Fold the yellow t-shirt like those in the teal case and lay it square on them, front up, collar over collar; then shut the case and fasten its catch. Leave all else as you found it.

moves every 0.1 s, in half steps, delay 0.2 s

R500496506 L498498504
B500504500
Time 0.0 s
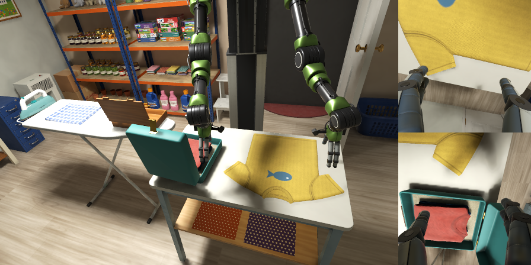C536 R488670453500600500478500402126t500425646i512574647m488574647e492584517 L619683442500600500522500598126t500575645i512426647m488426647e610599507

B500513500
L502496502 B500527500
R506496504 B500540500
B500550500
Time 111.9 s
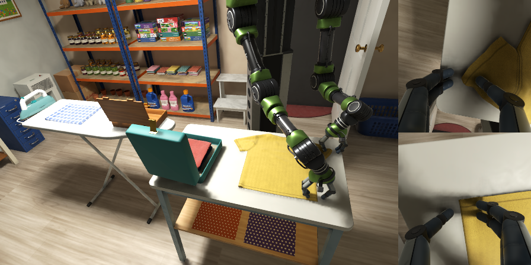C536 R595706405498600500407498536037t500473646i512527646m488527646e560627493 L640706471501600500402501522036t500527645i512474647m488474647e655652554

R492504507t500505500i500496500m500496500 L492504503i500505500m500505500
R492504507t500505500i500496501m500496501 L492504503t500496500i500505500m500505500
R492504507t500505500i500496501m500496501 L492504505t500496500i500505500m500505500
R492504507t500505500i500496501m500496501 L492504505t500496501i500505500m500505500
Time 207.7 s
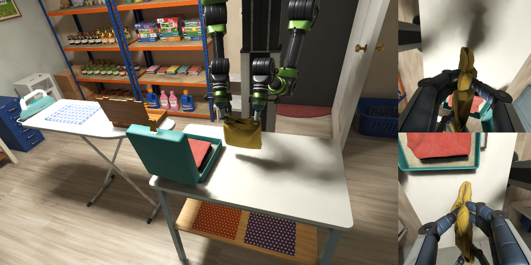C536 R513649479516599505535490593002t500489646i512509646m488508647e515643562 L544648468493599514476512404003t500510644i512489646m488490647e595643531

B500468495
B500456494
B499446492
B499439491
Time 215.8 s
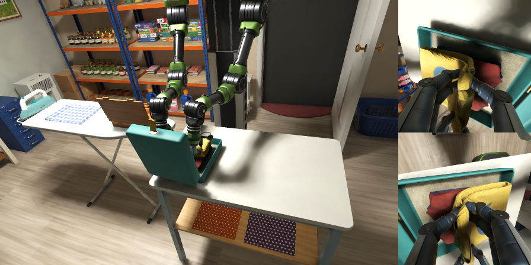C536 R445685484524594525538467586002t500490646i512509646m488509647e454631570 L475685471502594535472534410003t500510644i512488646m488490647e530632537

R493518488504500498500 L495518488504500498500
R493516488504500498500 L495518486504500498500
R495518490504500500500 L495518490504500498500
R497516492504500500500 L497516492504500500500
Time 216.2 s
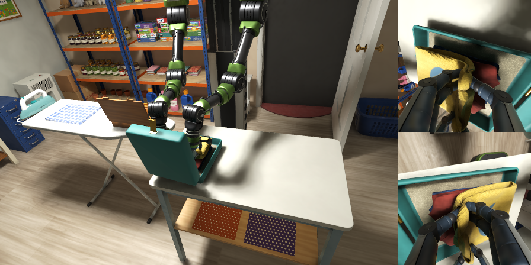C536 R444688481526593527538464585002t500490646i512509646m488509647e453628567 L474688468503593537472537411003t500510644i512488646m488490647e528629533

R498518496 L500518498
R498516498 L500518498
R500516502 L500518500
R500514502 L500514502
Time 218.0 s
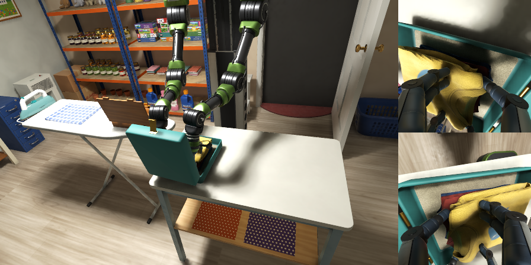C536 R442692478522596519539473588059t500460646i512536647m488537647e453630568 L473692465500596529471528408058t500538645i512463646m488463646e529630535

R498496494487500507500t500504501 L500496494487500507500t500498500m500501500
R498496496486500505500t500505501 L500494494486500505500t500495500
R498496494486500505500 L500496494486500505500t500495500
R498496494486500505500 L498496494486500505500t500496500
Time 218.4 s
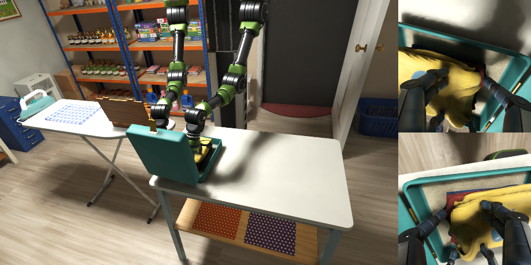C536 R442692477518598512540481590059t500460645i512536647m488536647e454632572 L472692463496597522470520407061t500542645i512464647m488463647e531633538

R498496494488500507500 L498496494486500505500t500498500
R498496494488500507500 L498496494486500505500
R498496494488500505500 L498496494488500507500
R498498494490500503500 L500496494492500505500
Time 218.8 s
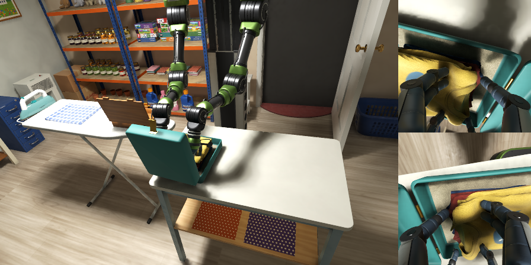C536 R441692475515599505540489591056t500463646i512536647m488536647e455634574 L472692462494599514470512405057t500538645i512464647m488464647e533635541

R498498494 L500498496
R498498494 L500498496498500500500
R498498494
hold
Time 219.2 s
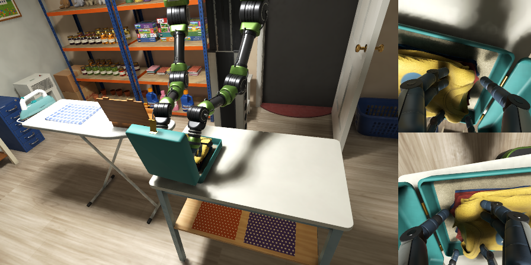C536 R441691474514599500540494591056t500463646i512536647m488536647e455635575 L472691461491599510470507405057t500537645i512464647m488464647e533636541

hold
hold
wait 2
R500500502
hold
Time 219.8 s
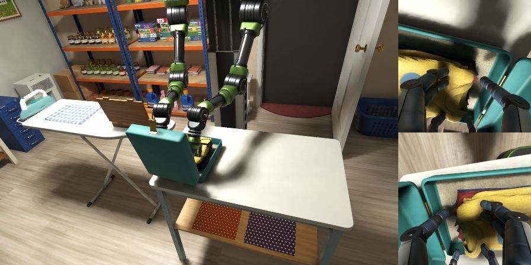C536 R440691473514599500540494591056t500463646i512537647m488536647e455635575 L471691460492599510470507405057t500537645i512464647m488464647e533636541

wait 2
R500496502498500502500 L500498500498500502500
R498496500496500502500 L500496498496500502500
R498494498494500502500 L500494496494500502500
R498494496492500503500 L500492494492500503500
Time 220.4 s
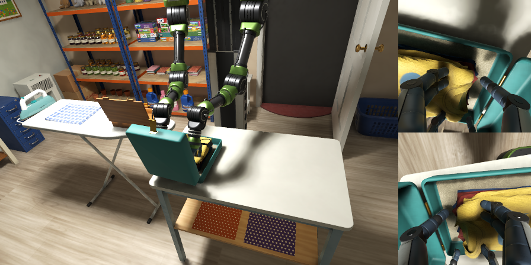C536 R440691473513599499540495591056t500463646i512537647m488536647e455635575 L471691460491599509470506405057t500537645i512464647m488464647e533636541

R496492494490500505500 L500492494490500505500
R495492492488500505500 L499492492488500505500
R495490492488500505500 L501492490486500505500
R495492492486498505500 L499492488486500505500
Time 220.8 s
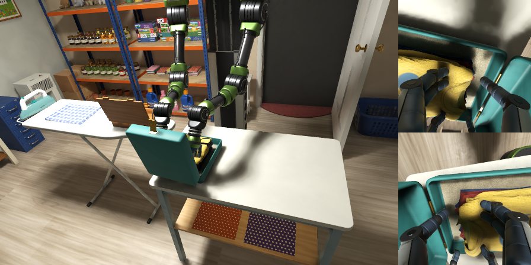C536 R439691472511599495541501591056t500463646i512537647m488536647e455636576 L471690459489599504470501405057t500537645i512464647m488464647e534637543

R493492492487498507500 L499494488487500507500
R493494492487500507500 L499496488487500507500
R493494490487500507500 L499496488487500507500
R493496490486500505500 L499496488486500505500
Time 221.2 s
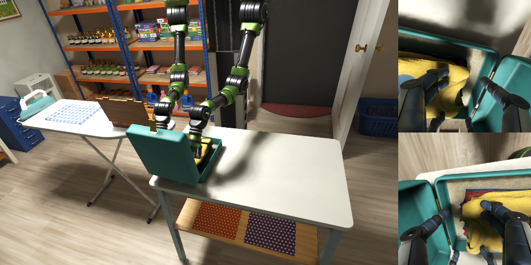C536 R438689470507599487540509591056t500463646i512537647m488536647e456637579 L471689456485599497470492405057t500537645i512463647m488463647e536639544

R493498492488500505500 L499498488488500505500
R494498494490500505500 L499498490490500505500
R496498496492500503500 L499498492492500503500
R498498496494500502500 L500498494494500502500
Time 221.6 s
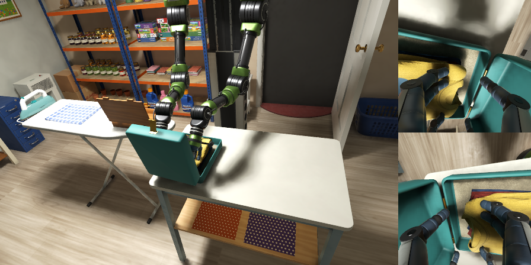C536 R437689468505598481539516590056t500463646i512537647m488536647e456639580 L470689454482598490470485406057t500537645i512463647m488463647e537640546

hold
hold
R500500502498500500500 Li500501499
hold
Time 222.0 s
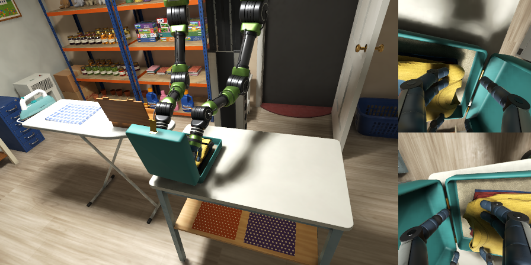C536 R436689467504598478539519590056t500463646i512537647m488536647e456639581 L470689453481598488470483406057t500537645i512463647m488463647e537640546

hold
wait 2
R502500502 L500502502
R502502500
L500504500
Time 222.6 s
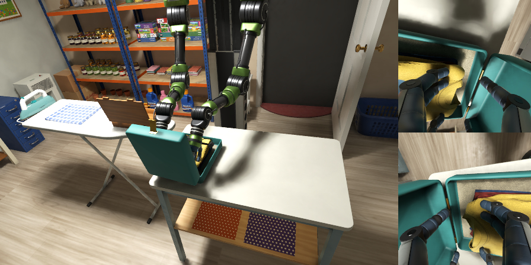C536 R436689467504597478539519590056t500463646i512537647m488536647e456639581 L470689453481597488470483406056t500537645i512464646m488463647e537640546

L500504500
R500500502m500499499 L500504500i500500501
R500502502 L500504502m500501500
hold
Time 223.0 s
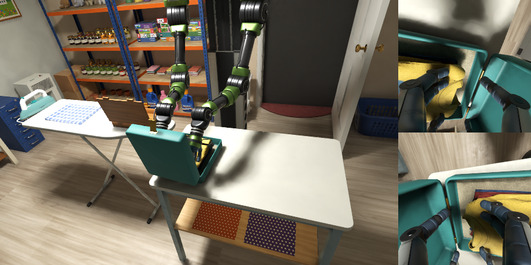C536 R436690467504597478539519590056t500463646i512537647m488536647e456639581 L470690452481597488470483406056t500537645i512464646m488463647e537640546

hold
Li500501500
R500500500 L500502500
hold
Ri500499500 L500502500498500500500
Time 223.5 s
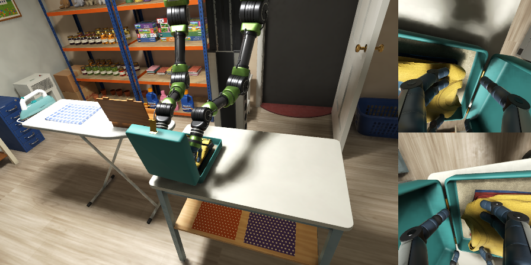C536 R436690467504597478539519590056t500463646i512536647m488536646e456639581 L470690453481598488470483406056t500537645i512464647m488464646e537640546

Rm500500501
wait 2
R500500504i500500499 L500500504
hold
R501500508m500501500 L501500508
R501498508 L501500510
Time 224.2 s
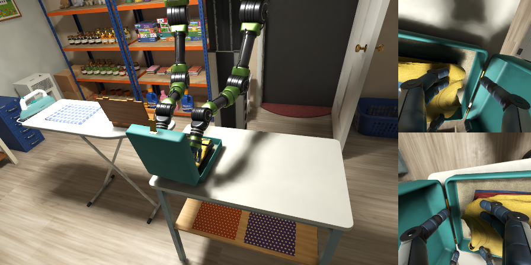C536 R436690467504597478539519590056t500463646i512536646m488536647e456639581 L470690453481597488470482406056t500537645i512464647m488464646e537640546

R501500512 L501500512
R501500512i500500501 L501500512
R501500514 L501502512i500499499
R501498512 L501500512
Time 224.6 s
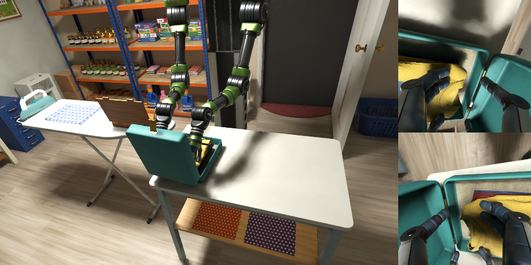C536 R436690469504597478539519590056t500463646i512536646m488536647e456640582 L470690454481597487470482406055t500537645i512466647m488465646e538641547

R501498510 L501500512i500497500m500498501
R501500508i500501500
Li500497501m500497501
hold
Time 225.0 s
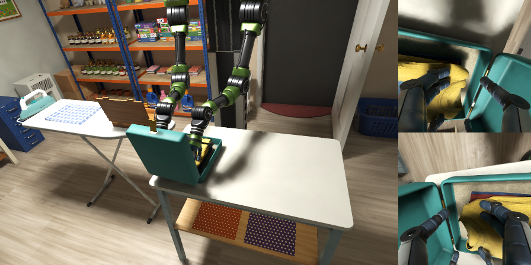C536 R436690470504597478539519590056t500463646i512536647m488536647e457641584 L470690455481597487470482406055t500537645i512465646m488466647e538641548

Li500497500m500497500
Li500497500m500496500
hold
Li500498501
Lm500496500
R502494502 L500496502
R502486502 L500488502
R502478502m500501499 L500480502
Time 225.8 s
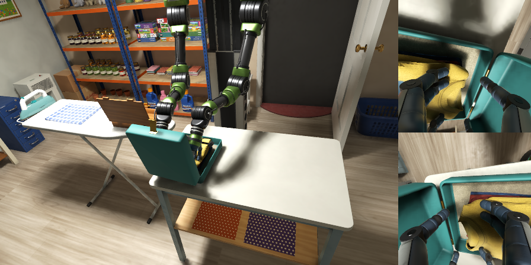C536 R436690470504597478539519590056t500463646i512536647m488536647e457641584 L470690456481597487470482406057t500537645i512463647m488463646e538641548

R500472502 L500474502i500499500
R500468502m500499500 L502468504i500500499m500500501
R500464504m500500501 L502464506i500501499m500502500
R503464510 L505462510i500501500
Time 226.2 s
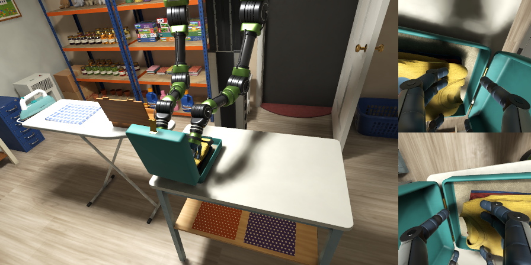C536 R437686470504597478539519590056t500463646i512536647m488536646e457641584 L470687456481597487470482406058t500537645i512463647m488461647e538641548

R507464517 L507464515i500501500
R510470523 L508468521
R510472527 L510472527m500501500
R510478525 L510480525
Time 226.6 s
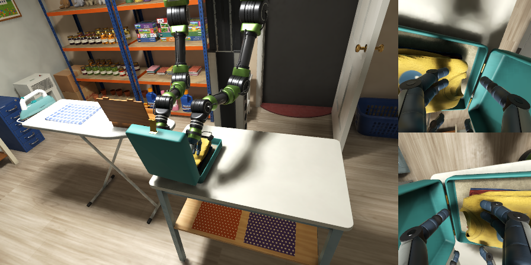C536 R437681472504597477539519590056t500463646i512536647m488537647e457642586 L471681458481597487470482406057t500537645i512464646m488463647e539642549

R508484521 L508484523
R505490516 L505490516
hold
hold
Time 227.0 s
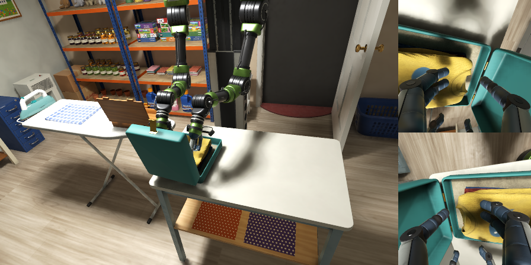C536 R439678476504597477539519590056t500463646i512536647m488537647e458643588 L472678461481597487470482406056t500537645i512464646m488464647e540643552

hold
R502490500500502502500t500498500i500502500m500502500 L504492506
R504480500498502504500t500489500i500511500m500510500 L511486509502498500500
R504470500498504504500t500489500i500511500m500511500 L515480511
R504468500496504504500 L519478513504498500500
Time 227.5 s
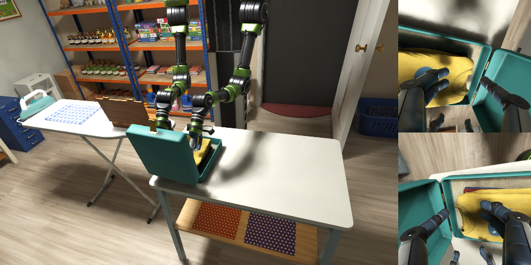C536 R439677476503597477540520590061t500460646i512539647m488539647e458643588 L473677462481597487470482406056t500537645i512464646m488464647e541644552

R504464498496504504500 L519476513504498500500
R504462496496504504500 L523476514504496500500
R504456496496506506500 L525476514504496502500
R504452496496506506500 L529478516504496502500
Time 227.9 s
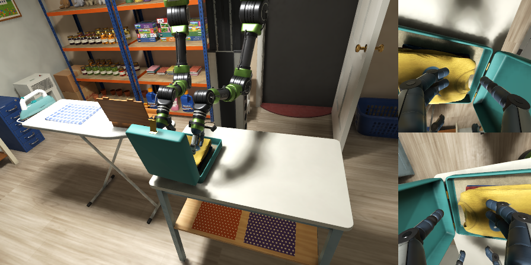C536 R439671475500597476541522588078t500452646i512547647m488547647e459643588 L476674464482598489472484405056t500537645i512464646m488464647e542644553

R504446494495506508500 L535478517504496500500
R503442492495504508500 L541478517506494500500
R501436490493504509500 L548478518506494500500
R501432488493502511500 L552478518508492499500
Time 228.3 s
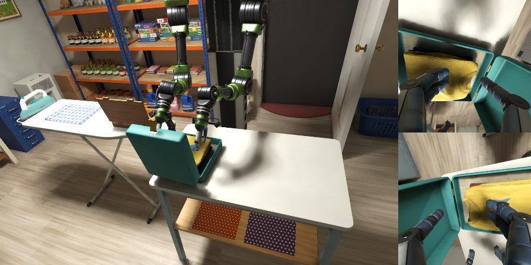C536 R439663474495596473543527586078t500452646i512547647m488547647e460642586 L481670466481598491474486404056t500537645i512464646m488464647e544646555

R499428484493502511500 L556482520508494499500
R499424482493502513500 L560482519508492499500
R496420480491502511500 L564486521508492501500
R498416478491502511500 L566488521508492501500
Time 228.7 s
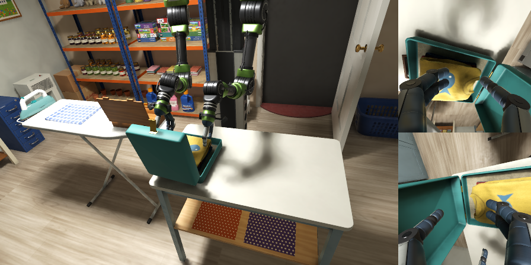C536 R439651471489594469542533585078t500452646i512547647m488547647e460640582 L490667469482598494478490403056t500537645i512464646m488464647e548647557

R496414476489502509500 L566490523508492501500
R494408474488500507500 L564492523508492501500
R492410475488500507500 L564494523508490501500
R490414471488500505500 L560494521508492501500
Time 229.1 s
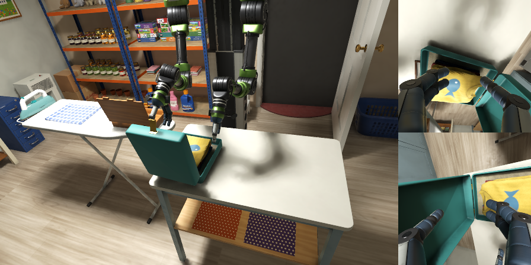C536 R438637467483592464541540582078t500452646i512547647m488547647e461636576 L501665473481598498483495402056t500537645i512464646m488464647e552649560

R487426465490500505500 L556496522508492499500
R485438459492500503500 L552498522510492499500
R476452446494500502500 L546500523510490499500
R471460434 L542502523508490499500
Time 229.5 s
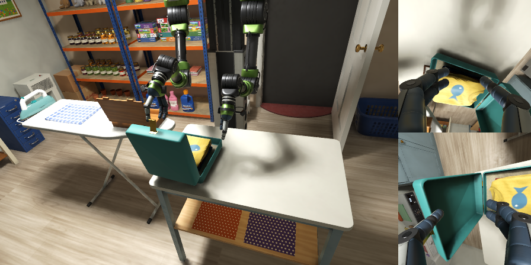C536 R436624461481589459540545580078t500452646i512547647m488547647e460631569 L511665476480598502488499401056t500537645i512464646m488464647e556650563

R467472430 L534502521508490499500
R469480436500500500500 L532504522508492499500
R474492450502500498500 L528504520506492500500
R481498463506500498500 L526504520506494498500
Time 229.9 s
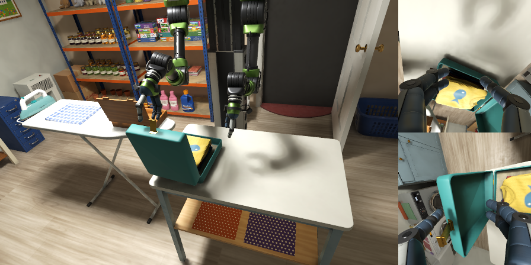C536 R431619449480589458540546579078t500452646i512547647m488547647e457622560 L517666479480598505494504400056t500537645i512464646m488464647e558651565

R486506475508500497500 L524504520
R490512481508500497500 L522504520502496500500
R491518487508500495500 L520506521502496500500
R493518488506500496500 L516506521
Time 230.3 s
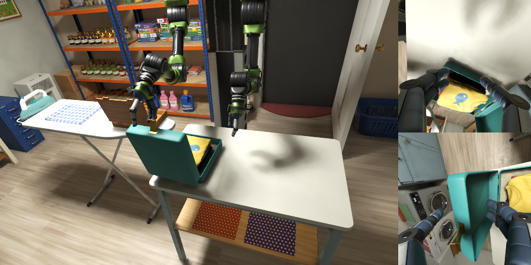C536 R429620443482591462541542581078t500452646i512547647m488547647e456616556 L522666482481598507497507400056t500537645i512464646m488464647e559651568

L511504515
R498506498
R498500502500500500500
hold
